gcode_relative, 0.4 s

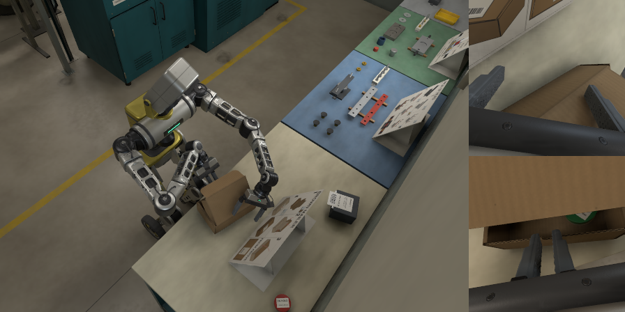R 381 -17 106, 67 -5 -74, -15 -99 -7, 16. L 573 -32 71, -2 -66 -75, -67 -55 50, 110. Base. Camera 877 -606 1444, -33 47 -82, 77 64 6

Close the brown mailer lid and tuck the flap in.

T1 G91 G1 X-11.2 Y0.3 Z-10.5 A1.0 B-0.7 C-5.1 S16.0
